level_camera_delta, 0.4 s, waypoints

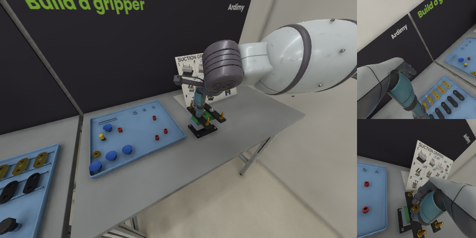R 87 309 403, -2 100 5, 15 -4 99, 18, tips 20 38 153, 33 76 154, 9 77 154. L -618 84 112, 0 100 0, 26 0 -97, 119, tips 21 14 152, 30 -130 154, 6 -130 154. Base. Head -15 42. Camera 441, 0 67 75, 100 0 0

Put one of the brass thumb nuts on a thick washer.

R499501500499577498485t504517495i498491497m500493497 L500500500500500500500 B500500500 E501500
